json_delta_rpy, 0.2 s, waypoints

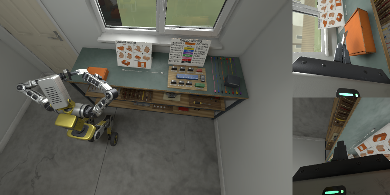R 354 -244 204, 30 -44 -85, 82 58 0, 0. L 432 98 202, 66 -66 -34, -24 24 -94, 0. Base. Camera -232 -806 1233, 42 12 -90, 18 -98 -5

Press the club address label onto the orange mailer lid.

{"right": {"position": {"x": 0.5, "y": 0.5, "z": 0.0}}, "left": {"position": {"x": 0.1, "y": 0.1, "z": 0.0}}}
